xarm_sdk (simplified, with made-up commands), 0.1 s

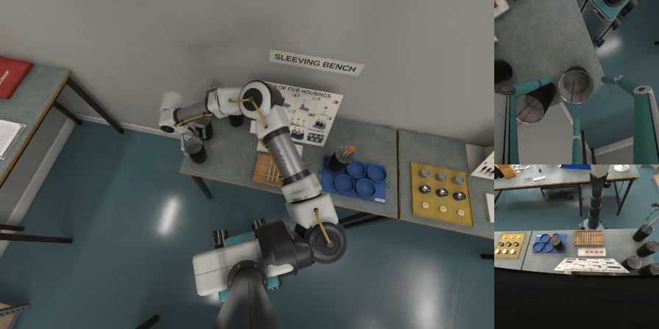R 582 123 180, 0 0 -100, -14 99 0, 115, tips 0 -65 200, 55 32 200, -55 32 200. Base. Camera 37 -16 1158, 35 -9 -93, -24 -97 0
arm.set_servo_cartesian([581.8, 123.2, 180.3, 180.0, -0.1, -171.8])
arm.set_gripper_position(561)
arm.move_thumb(0.0, -64.6, 199.5)
arm.move_index(55.4, 31.8, 199.9)
arm.move_middle(-55.4, 31.8, 199.8)
base.move(0.0, 0.0, 0.0)

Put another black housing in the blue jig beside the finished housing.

arm.set_servo_cartesian([580.8, 121.8, 172.3, 180.0, -0.1, -171.8])
arm.set_gripper_position(563)
arm.move_thumb(0.0, -64.5, 200.2)
arm.move_index(55.7, 31.9, 199.8)
arm.move_middle(-55.7, 32.0, 199.8)
